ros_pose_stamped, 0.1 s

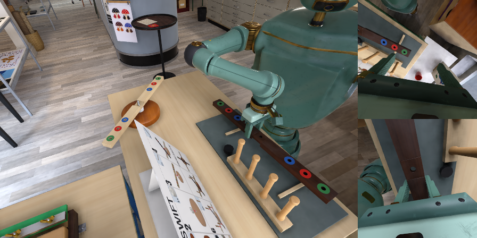R 403 7 86, 0 0 -100, 97 -25 0, 39. L 421 326 278, 0 0 -100, 0 100 0, 110. Base. Camera 918 186 625, -48 -55 -69, -72 69 -5
right_pose: {position: {x: 0.4029, y: 0.0073, z: 0.0862}, orientation: {x: 0.790, y: 0.613, z: 0.000, w: 0.000}}
right_gripper: {position: 0.0394}
left_pose: {position: {x: 0.4206, y: 0.3262, z: 0.2777}, orientation: {x: 0.001, y: -1.000, z: 0.001, w: 0.000}}
left_gripper: {position: 0.1100}
base: {forward: 0.0000, left: 0.0000, turn_left: 0.000}

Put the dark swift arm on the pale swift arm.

right_pose: {position: {x: 0.4080, y: -0.0431, z: 0.1046}, orientation: {x: 0.764, y: 0.645, z: -0.001, w: 0.001}}
right_gripper: {position: 0.0000}
left_pose: {position: {x: 0.4205, y: 0.3260, z: 0.2777}, orientation: {x: 0.001, y: -1.000, z: 0.000, w: 0.000}}
base: {forward: 0.0000, left: -0.0002, turn_left: 0.000}
